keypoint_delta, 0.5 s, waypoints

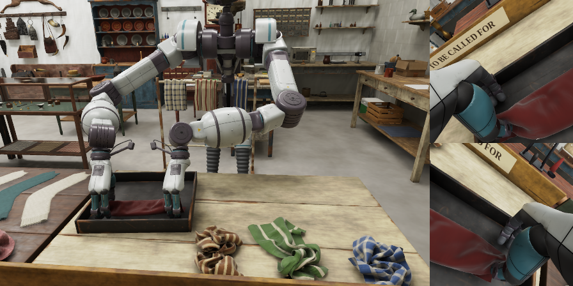R -379 566 849, 0 100 8, 0 8 -100, 40, tips 21 28 153, 30 88 155, 6 88 154. L -146 564 842, 0 100 7, 0 -7 100, 41, tips 21 -27 153, 29 -89 155, 6 -88 155. Base. Camera 1402, -1 36 93, 100 2 0

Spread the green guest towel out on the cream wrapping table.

R502403527499504479503496488t500500500i500500500m500501500 L520398516511505479489497490t500500500i500500500m500501500 B500500500
